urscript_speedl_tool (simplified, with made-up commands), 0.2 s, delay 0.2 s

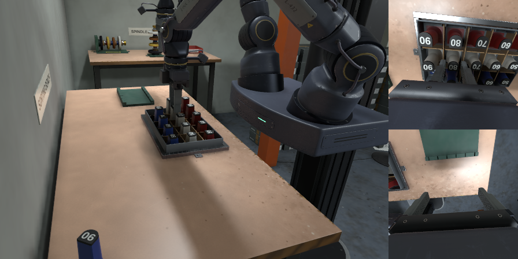R -105 181 1137, 0 100 0, -35 0 94, 110. L -45 298 835, 0 100 -1, 35 -1 -94, 33. Base. Camera 364, 2 41 91, 100 -5 0

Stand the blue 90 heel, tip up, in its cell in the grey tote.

right: speedl(in_tool([0.000, 0.000, 0.000, 0.00, 0.00, 0.00]), a=5)
right: rq_move(0)
left: speedl(in_tool([-0.028, 0.051, -0.068, -0.01, 0.01, -0.26]), a=5)
left: rq_move(157)
set_base([0.000, 0.000, 0.00])
